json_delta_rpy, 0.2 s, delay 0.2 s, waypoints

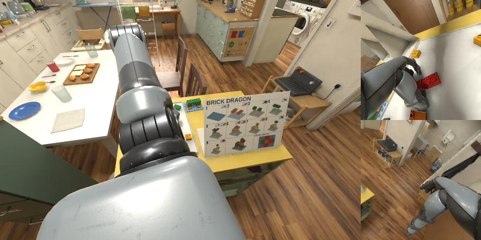R 617 -34 1320, 0 0 -100, 100 0 0, 96, tips 17 -13 122, 29 106 123, 6 107 125, -18 107 121. L 194 583 876, -1 -1 -100, -61 79 0, 25, tips 17 -18 107, 27 -75 109, 6 -44 75, -13 -40 67. Base. Head 71 49. Camera 76 75 1511, 21 62 -75, 95 -33 0

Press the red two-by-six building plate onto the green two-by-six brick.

{"right": {"position": {"x": -0.3, "y": -0.8, "z": 0.1}, "rotation": {"roll": 0.1, "pitch": 0.2, "yaw": 0.0}, "thumb": {"thumb_x": 0.0, "thumb_y": 0.1, "thumb_z": 0.0}, "index": {"index_x": 0.0, "index_y": -0.1, "index_z": 0.0}, "middle": {"middle_x": 0.0, "middle_y": -0.1, "middle_z": 0.0}, "ring": {"ring_x": 0.0, "ring_y": -0.1, "ring_z": 0.0}}, "left": {"position": {"x": -0.1, "y": 0.1, "z": -2.3}, "rotation": {"roll": 0.1, "pitch": 0.0, "yaw": 0.0}, "thumb": {"thumb_x": 0.1, "thumb_y": 0.1, "thumb_z": 0.0}, "index": {"index_x": 0.0, "index_y": 0.0, "index_z": -0.1}, "middle": {"middle_x": 0.0, "middle_y": 0.6, "middle_z": 0.1}, "ring": {"ring_x": 0.0, "ring_y": 0.0, "ring_z": 0.5}}, "base": {"forward": 0.6, "left": 0.0, "turn_left": 0.0}}
